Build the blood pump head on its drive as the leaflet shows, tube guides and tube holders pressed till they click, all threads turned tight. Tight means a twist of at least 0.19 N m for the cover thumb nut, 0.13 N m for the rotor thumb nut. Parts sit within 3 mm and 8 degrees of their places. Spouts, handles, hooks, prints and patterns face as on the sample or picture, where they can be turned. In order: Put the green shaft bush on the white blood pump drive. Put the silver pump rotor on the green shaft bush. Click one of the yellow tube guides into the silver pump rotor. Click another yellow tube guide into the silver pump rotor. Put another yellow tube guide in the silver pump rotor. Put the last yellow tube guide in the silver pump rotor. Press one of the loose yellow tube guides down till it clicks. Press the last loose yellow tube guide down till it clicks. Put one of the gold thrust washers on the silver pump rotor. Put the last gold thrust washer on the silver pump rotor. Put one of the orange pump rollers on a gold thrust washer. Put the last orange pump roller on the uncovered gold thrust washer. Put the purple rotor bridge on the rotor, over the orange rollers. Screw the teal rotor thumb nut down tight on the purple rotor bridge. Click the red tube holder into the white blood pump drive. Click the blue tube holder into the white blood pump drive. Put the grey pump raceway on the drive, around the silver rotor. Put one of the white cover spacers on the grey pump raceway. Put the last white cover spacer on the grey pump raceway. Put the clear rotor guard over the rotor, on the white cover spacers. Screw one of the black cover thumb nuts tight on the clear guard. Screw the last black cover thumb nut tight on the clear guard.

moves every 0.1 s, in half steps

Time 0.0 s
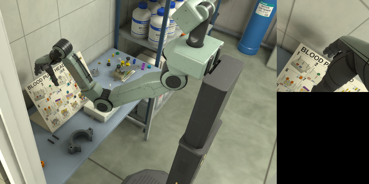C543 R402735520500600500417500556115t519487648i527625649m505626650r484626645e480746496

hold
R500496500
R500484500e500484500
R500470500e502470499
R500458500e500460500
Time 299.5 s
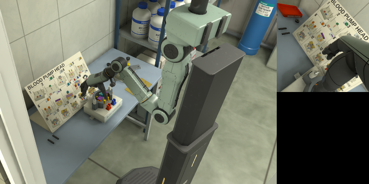C543 R463769529498600501401498512115t520488648i530622650m507620650r487548579e558752488

hold
R502496501t500501501i501500500m501497500
R508482509t500505501i501497499m500491500
R519468521500502500500t500508501i500494499m500489500
R539466543500508500500t500511501i500492499m500489500
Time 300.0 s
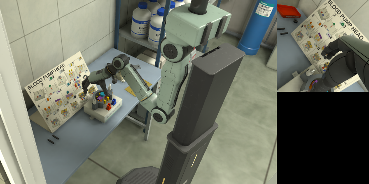C543 R466764533498600501401498513104t520493649i531615650m508615650r487548579e556752489

R557472563498514499500t500510501i500492500m500489500
R567482572498516499500t500507499i500491500m500489500
R573492577501516498500t500505499i500490500m500489500
R575504579500518497500t500507499i500489500m500489500
R572510579500518497500t500509500i500489500m500489500
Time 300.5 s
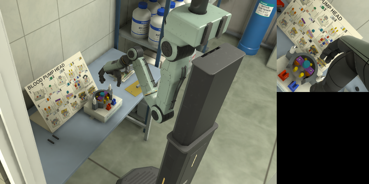C543 R485761553498600500404498529073t520507649i531599650m508597650r487548579e555752489

R572514579500518497500t500510500i500489500m500490500
R573516577500518497500t499511500i500489500m500490500
R572522576503518497500t500510500i500489500m500489500
R569526576503518497500t500510500i500490500m500489500
R569530576500518497500t500510500i500494500m500495500
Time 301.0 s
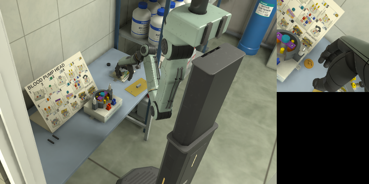C543 R505767575499600500410499544040t520522649i531582650m508580650r487548579e554752493

R570536575500518497500t500511500i500494500m500496500
R569542574503518497500t500511500
R566546571503518497500t500502499i500496499m500497499
R561556567501518498500t500501500i500499500m500499500
R558564562501518498500t500502500
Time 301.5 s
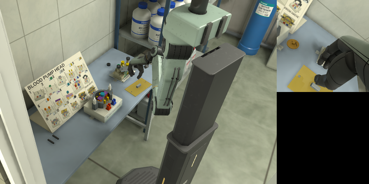C543 R523780594499600499419500559027t520531649i531577650m508577650r487548579e555752499

R547574550500516497500t500504500i500499500m500499500
R536578538501512498500t500501500i500500499m500501500
R520570522501508498500t500501500i500501500m500501500
R508556509i500501500
R502532501
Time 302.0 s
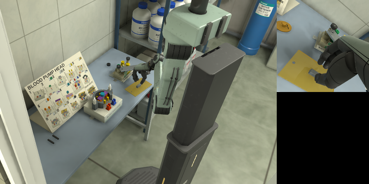C543 R530798601500600499424501565025t520534649i531578650m508578650r487548579e555752501

hold
hold
hold
R500510500501502498500
R503522500
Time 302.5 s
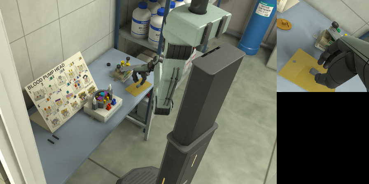C543 R530800601501600500425501566025t520534649i531578650m508578650r487548579e555752500

R503526500
R500526500502500501500
R500522500
R500516500
R500510500
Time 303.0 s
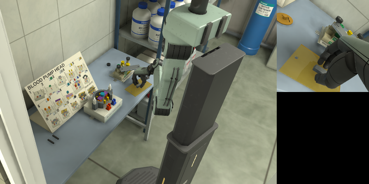C543 R531805601500600500425500566025t520534649i531578650m508578650r487548579e555752499

hold
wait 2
Rt500504500i500497500m500496500
Rt500505500i500496500m500495500
Rt500505500i500496500m500495500
Rt500505500i500496500m500495500
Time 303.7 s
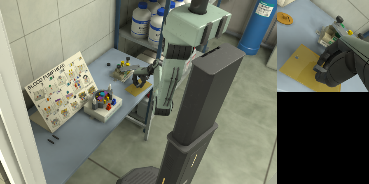C543 R531806601500600500425500566016t520539649i531574650m508573650r487548579e555752499

Rt499505500i500496500m500495500
Rt499505500i500496500m500494500
Rt500500499i500495500m500500499
Rt500507498i500498499m500497498
Rt501517494i499495497m500492496r500501497
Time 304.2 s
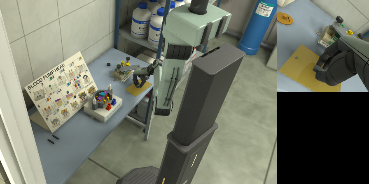C543 R531806601500600500425500566011t520540649i531570650m508570650r487548579e555752499

Rt503526491i498491496m499488495r500500496
R498488499t503526490i498489496m499487494
R500466497r500500497
R498444490r500500497
R492426475500498500500r500500497
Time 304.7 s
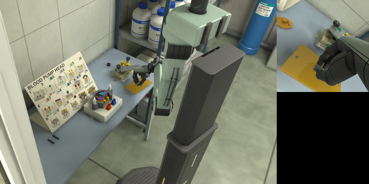C543 R530799600500600501425500566008t520543648i531570649m509570650r487549574e555752499

R486418457500496500500r500501497
R481420445500494500500t502524491r500501497
R473426436
R465432429497496500500r500501497
R458438428497494500500
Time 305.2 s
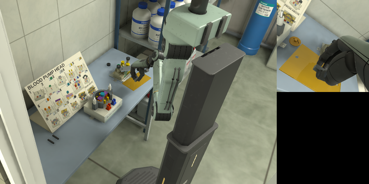C543 R524777585500600501422500563008t520543648i531570649m509570650r487550570e555752489

R453442429499494502500
R447448429499494502500r500502499
R441452430499494502500
R436456433499494502500
R429460435499494502500
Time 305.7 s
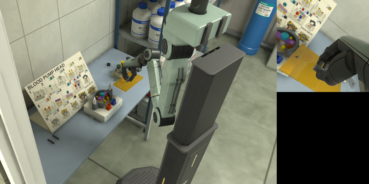C543 R509763565500600502419499558008t520543648i531570649m509570650r486552567e558752481

R425464440499494502500
R423472446
R421478452499496502500
R417486459499494502500
R416496463499494504500
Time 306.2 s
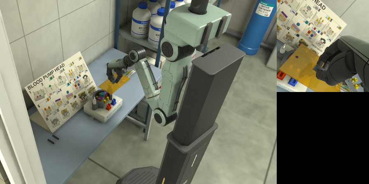C543 R488756551500600502416499555008t520543648i531570649m509570650r486552567e558752486

R419512472499496504500
R431526479499496502500
R458538488
R481540497
R496524499
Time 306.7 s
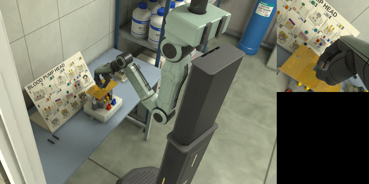C543 R473763546500600501415499553008t520543648i531570649m509570650r486552567e558752488

R500506500
hold
hold
R503506500500498503500
R503512500502496504500
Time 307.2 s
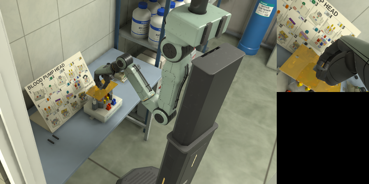C543 R473765546498600501415498552008t520543648i531570649m509570650r486552567e559752487

R503512500
R501510498
R500510500
R500508500
R500504500
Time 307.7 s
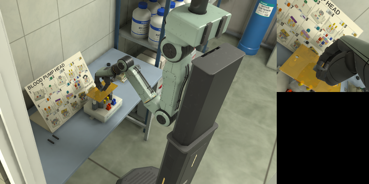C543 R473768546497600502414497551008t520543648i531570649m509570650r486552567e561752485

hold
hold
R500508500
R500516500
R500514500
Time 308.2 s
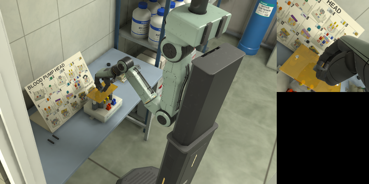C543 R473770546497600502414497551008t520543648i531570649m509570650r486552567e562752484

R500510500
R500510500
R500510500
hold
hold
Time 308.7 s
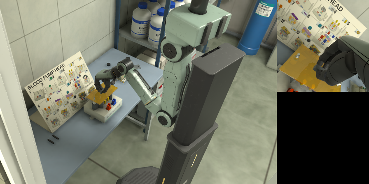C543 R473772546497600502414497551008t520543648i531570649m509570650r486552567e563752483

R503502503
R503502505
R499500502
R494500500
R497502497
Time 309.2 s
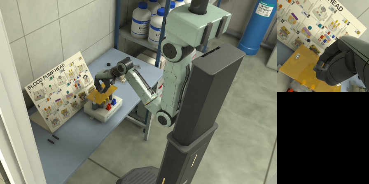C543 R473772546497600502414497551008t520543648i531570649m509570650r486552567e562752484

R500500494
R504500495
R506502500
R502502501
R499502502
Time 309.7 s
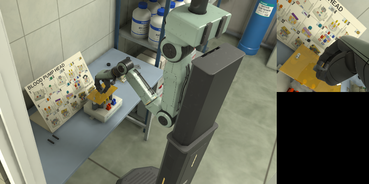C543 R473772545497600502414497551008t520543648i531570649m509570650r486552567e563752483

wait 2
Rt503522492m499489495
Rt501510497i499495498m499495498
Rt500499500i500501500m500500501
Rm500501500
R500500500i500501500
Rt500500499i500501500m500501499
R500498500t500499500i500502500m500502500
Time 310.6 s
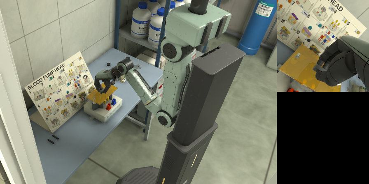C543 R473772546497600502414497551013t520541648i531572650m509572650r486552567e563752483

R500494500t500495500i500505500m500506500r500499502
R500478503t500495500r500498506
R499464510m500503499r500499506
R500462537i500500501r500499507
R500470565500502500500i500499500m500499500r500499506
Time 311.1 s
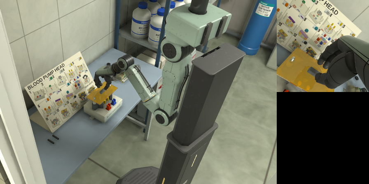C543 R473766549497600502414496551023t520536648i531577650m509577649r487550574e558752487

R499486588498504499500r500498505
R500496602498506499500
R502504606500508500500
R502512603501508498500
R502516603501506498500
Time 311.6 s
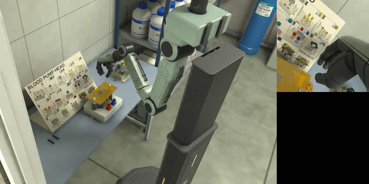C543 R473765577498600500417498556022t520535648i531576650m509576650r487548579e546751503

R501518605501506498500
R499522604501508498500
R500526602503508500500
R502528601503508500500
R502528601503508500500
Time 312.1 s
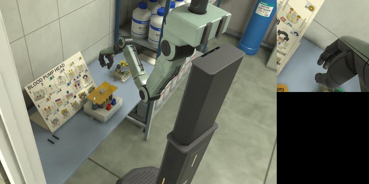C543 R474772606499600500421499561022t520535648i531576650m509576650r487548579e539746520

R500532599503506500500
R500534599501506498500
R500536599501508498500
R498538595503508500500
R499540588503506500500
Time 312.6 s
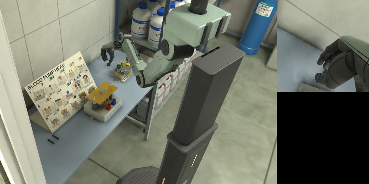C543 R474781634500600499425501566022t520535648i531576650m509576650r487548579e534737540

R500540578503506500500
R499538567503506500500
R499538554
R497538547503504500500
R498538540
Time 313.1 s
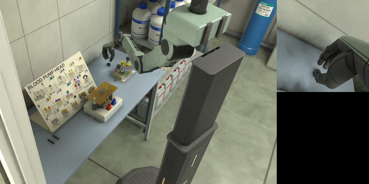C543 R474792652501600499428501569022t520535648i531576650m509576650r487548579e530724555

R497542529
R497544516
R499526504
R498508499
hold
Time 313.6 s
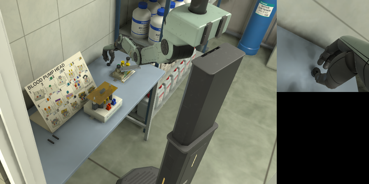C543 R474800656501600500428501570022t520535648i531576650m509576650r487548579e528717562

hold
hold
R500502500500504500500t500499500i500502500m500502500
R499506502500516500500t500495500i500505500m500505500
R499512502502526501500t500492500i500508500m500508500
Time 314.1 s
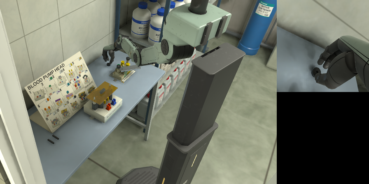C543 R474800657500600500432500574026t520534648i531578650m509578650r487548579e528718561

R500522500500522500500i500507500m500507500
R500528500500514500500
R499526502
R499522502500502500500
R500512500
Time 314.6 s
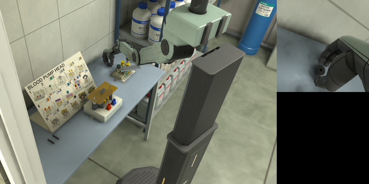C543 R474807657500600500442500581039t520528648i531585650m509585650r487548579e526717562

hold
hold
hold
Rt500501500i500499500m500498500
Rt500504500i500496500m500495500
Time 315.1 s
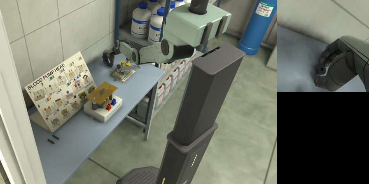C543 R474807657500600500442500581038t520528648i531585650m509584650r487548579e526716562

hold
Ri500496500m500495500
Rt500503500i500496500m500495500
Ri500496500m500495500
Rt500503500i500496500m500495500
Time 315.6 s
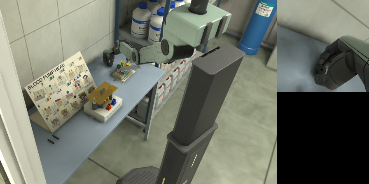C543 R474807657500600500442500581026t520532648i531578650m509577650r487548579e526716562

Rt500498500i500496500m500499500
Ri500496500
Ri500496500
Ri500495500
Rt500504500i499499500m499498500
